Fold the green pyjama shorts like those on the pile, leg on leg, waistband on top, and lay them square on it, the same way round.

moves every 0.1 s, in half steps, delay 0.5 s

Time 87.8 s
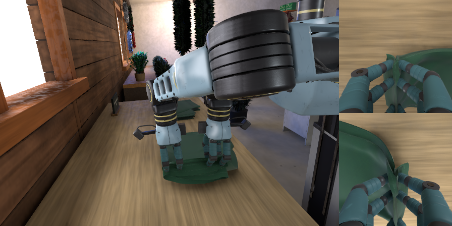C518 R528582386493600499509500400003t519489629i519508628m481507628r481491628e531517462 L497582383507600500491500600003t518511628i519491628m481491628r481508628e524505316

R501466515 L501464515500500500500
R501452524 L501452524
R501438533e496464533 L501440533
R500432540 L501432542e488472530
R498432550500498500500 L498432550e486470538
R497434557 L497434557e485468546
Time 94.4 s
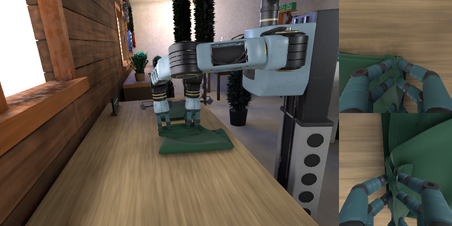C518 R519589476493600499509500400003t519489629i519508628m481507628r481491628e535519550 L489589472508600501491500600003t518511629i519491628m481491628r481508628e511511403

hold
hold
hold
Rt500515493i500479488m500478487r500522487 L502500499498498501500t500485493i500522487m500523487r500479488
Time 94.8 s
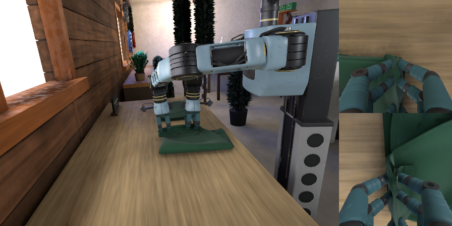C518 R519591476493600499509500400003t519489629i519508628m481507628r481491628e535520550 L489591473507600501491500600003t518511629i519491628m481491628r481508628e511512404

Rt500506497i500491496m500491495r500509495 Lt500495498i500509496m500510496r500492497
Rt500493501i500509502m500509501r500492501 Lt500508501i500492501m500492501r500509502
R502500499499500498500t500488502i500515503m500516503r500486503 Lt500512502i500486503m500486503r500515503
Rt500487502i500516503m500518503r500484503 Lt500512502i500485503m500484503r500516503
Rm500511502r500490502 Li500489502m500486502
Rt500498501i500504501m500504501r500496501 Lt500502501i500496501m500493501r500504501
Rt500498500i500504500m500503500r500497500 Lt500503500i500497500m500496500r500504500
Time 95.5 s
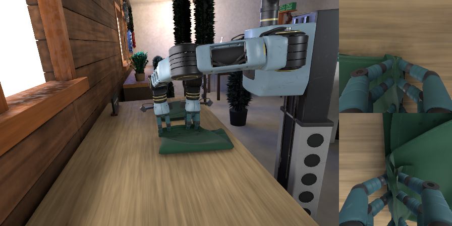C518 R519591476493600499509500400003t519489629i519508628m481507628r481491628e535519550 L489591473507600501490500600004t518511629i519491628m481491629r481508628e511512404

R502496499i500502500 L502496499m500499500r500502500
Rt500495500i500505500m500506500r500495500 L502494499t500505500i500495500m500497500r500505500
R502492499 L502492499
R502492499t500495500i500506500m500506500r500494500 L502492499t500505500i500495500m500495500r500505500
